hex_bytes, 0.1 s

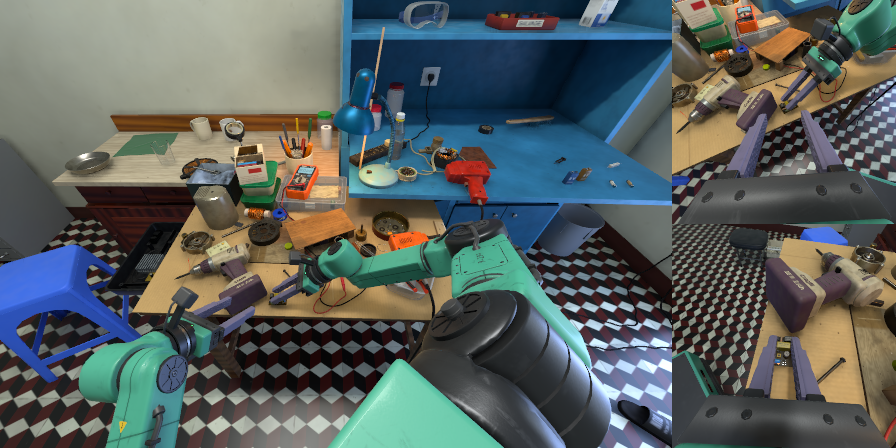R -158 624 388, -77 64 -3, -4 0 100, 20. L -208 514 289, 31 60 74, 92 0 -38, 50. Camera 654, 0 69 73, 100 0 0

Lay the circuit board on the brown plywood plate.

86684A7537C37FF831FFF800800800800800800605
